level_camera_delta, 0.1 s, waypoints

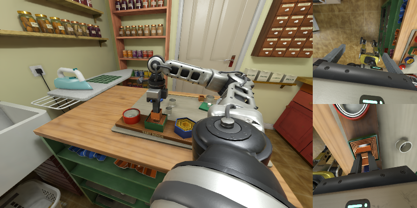R 1 271 405, 0 100 -2, 32 2 95, 19. L -367 -71 -69, 0 100 0, 51 0 86, 110. Base. Head -59 30. Camera 385, 0 49 87, 100 0 0

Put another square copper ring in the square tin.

R501504501500500500501 L500500499 B500500500 E505499
